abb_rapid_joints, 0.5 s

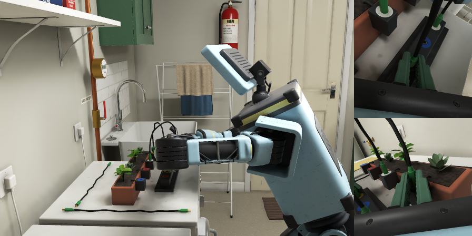R joints 78 40 -58 91 -34 21 -85, 629 -79 949, 46 89 3, 89 -46 -1, 11. L joints 127 46 -112 123 -135 28 52, 513 55 918, 46 -65 -60, -80 -59 2, 11. Torso joints 380. Base. Camera -23 1328 1447, 35 -91 -22, -94 -35 -2
T_ROB_R: MoveAbsJ [77.7,39.8,-57.7,90.7,-33.7,21.4,-85.3], vmax, fine, tool0;
T_ROB_R: g_MoveTo 11.4;
T_ROB_L: MoveAbsJ [127.1,45.5,-112.4,123.1,-134.6,28.3,52.4], vmax, fine, tool0;
T_ROB_L: g_MoveTo 11.1;
Set_torso [380.1];
Set_base [0.0,0.0,0.0];

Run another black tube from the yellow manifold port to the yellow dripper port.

T_ROB_R: MoveAbsJ [77.4,39.4,-57.3,90.7,-33.6,21.2,-85.7], vmax, fine, tool0;
T_ROB_R: g_MoveTo 0.3;
T_ROB_L: MoveAbsJ [127.4,45.9,-112.3,123.1,-134.4,27.3,51.9], vmax, fine, tool0;
T_ROB_L: g_MoveTo 0.0;
Set_torso [381.5];
Set_base [0.1,0.0,0.0];
